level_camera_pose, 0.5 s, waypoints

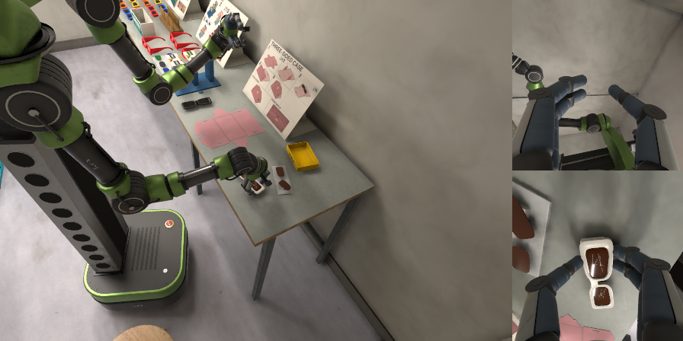R 76 926 707, 7 99 10, -76 12 -64, 39, tips 0 -28 145, 12 28 147, -12 28 147. L -15 487 1037, 37 -23 -90, -5 -97 23, 31, tips 0 25 145, 12 -24 146, -12 -24 146. Base. Camera 949, 6 76 65, 100 -8 0
R519731427507599510424512436039t500500500i500500500m500500500 L496622509537477410495403523031t500500500i500500500m500500500 B500500500

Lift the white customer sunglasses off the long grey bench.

R519720429506599515426515434023t500535484i500471489m500471489 L496622509537477410495403523032i500499500m500499500
